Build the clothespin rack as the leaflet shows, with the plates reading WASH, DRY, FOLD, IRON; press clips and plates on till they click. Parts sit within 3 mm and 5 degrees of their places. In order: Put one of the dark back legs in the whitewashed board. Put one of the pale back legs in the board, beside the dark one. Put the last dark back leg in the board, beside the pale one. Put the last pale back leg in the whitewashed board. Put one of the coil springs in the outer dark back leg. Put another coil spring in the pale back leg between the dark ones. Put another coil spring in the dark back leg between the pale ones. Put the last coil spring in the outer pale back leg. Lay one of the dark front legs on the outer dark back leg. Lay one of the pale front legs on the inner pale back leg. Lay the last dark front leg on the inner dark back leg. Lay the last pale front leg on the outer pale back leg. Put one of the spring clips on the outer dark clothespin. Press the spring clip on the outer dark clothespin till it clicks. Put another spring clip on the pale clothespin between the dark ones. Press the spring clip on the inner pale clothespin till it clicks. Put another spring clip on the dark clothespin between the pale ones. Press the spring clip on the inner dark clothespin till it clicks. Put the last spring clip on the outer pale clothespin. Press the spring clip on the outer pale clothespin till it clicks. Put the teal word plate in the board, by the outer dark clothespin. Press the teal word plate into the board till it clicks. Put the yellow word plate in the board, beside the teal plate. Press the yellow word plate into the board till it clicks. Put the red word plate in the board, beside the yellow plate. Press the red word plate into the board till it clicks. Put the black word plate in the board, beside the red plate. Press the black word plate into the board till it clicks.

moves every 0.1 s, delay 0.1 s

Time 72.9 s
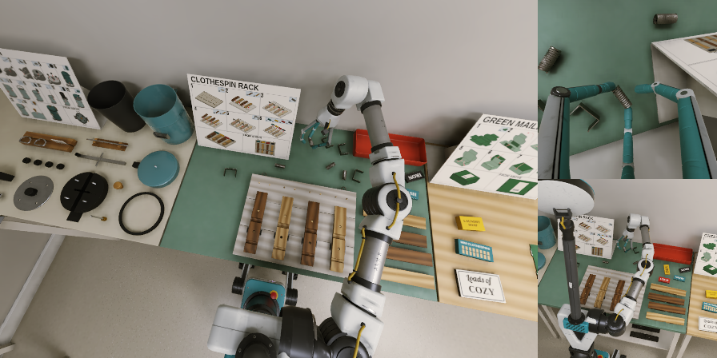C569 R543690366474597495437487577041t500470699i518511697m475517699e580637283

R464467445501479498500e523485486
R457483434501475497500m506490498
R454493430501473498500
R452497428500472498500e517492488
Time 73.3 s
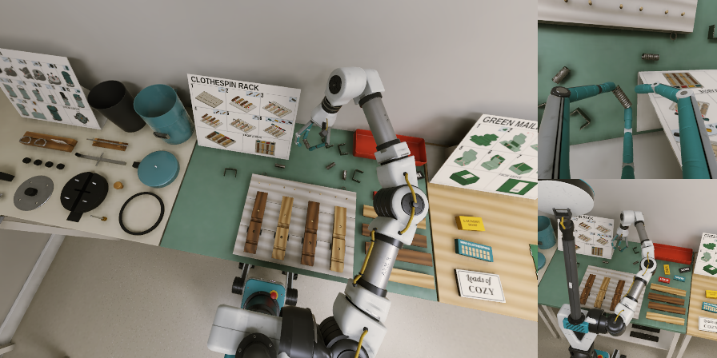C569 R534677352478597493423487563041t500470699i518511697m475516699e586631279

R452499428499472499500e510492492
R452499428499472499500e504483493
R452499427498472499500e500487496
R452500428498472500500e495490500
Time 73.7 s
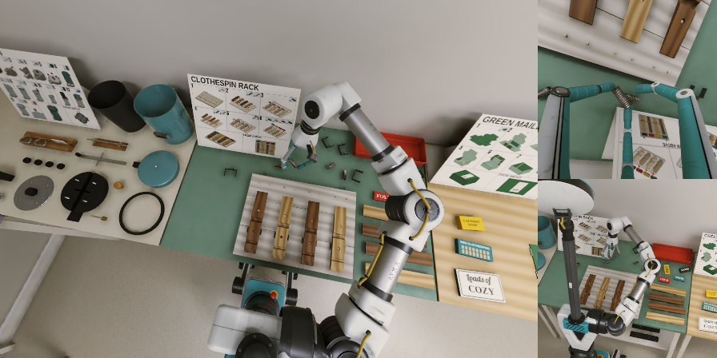C569 R519676329484598488407489536041t500470699i518511697m474516699e590627276

R451500428497472500500
R451500428497472501500
R452500428497472501500
R452501428497472502500
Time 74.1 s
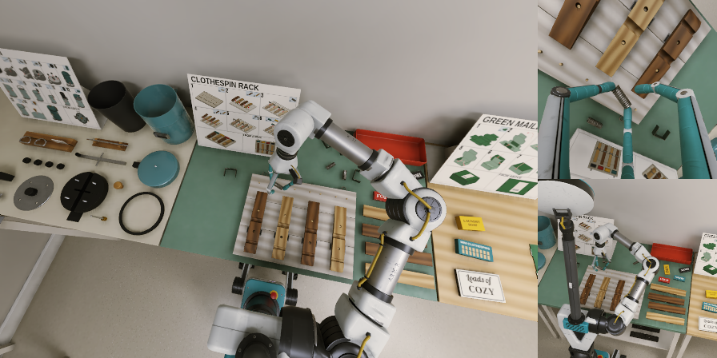C569 R502676303490598481401490502041t500470699i518511697m474516699e586623277

R456508434497474502500
R463520445497478502500
R474530461497485501500
R485535477
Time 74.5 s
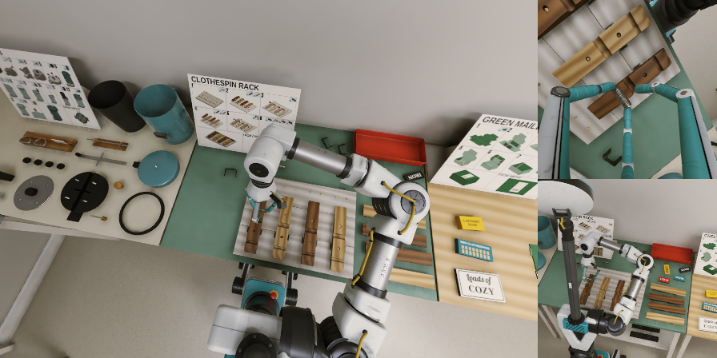C569 R490679285494597477403488477041t500470699i518511697m474516699e579624281

R493529490
R497518496
R499507499500499500500
Rm505491498
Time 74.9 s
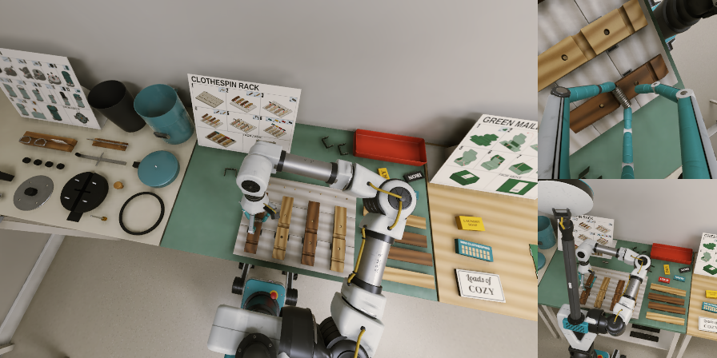C569 R487689279495597474405487471041t500470699i518511697m474516699e577630283

hold
hold
hold
R499499499
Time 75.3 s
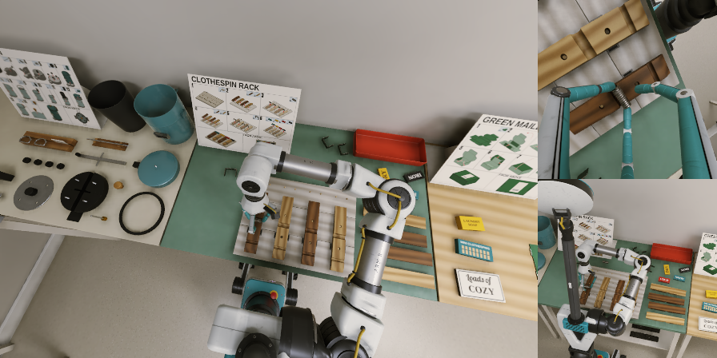C569 R487689279495597474405487470042t500470699i518511697m474515699e577630283

hold
R499499500
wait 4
R499501499
R499502500500501501500
